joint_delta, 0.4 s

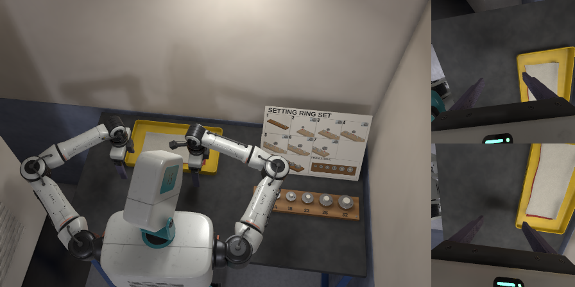R joints 95 26 -83 99 96 -98 -12, 440 -83 149, 0 0 -100, 100 -8 0, 110. L joints 106 44 -97 101 -78 92 -39, 462 204 149, 0 0 -100, 100 -8 0, 110. Torso joints 350. Base. Camera -445 -222 1739, 54 4 -84, 5 -100 -2

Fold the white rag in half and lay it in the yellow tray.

done
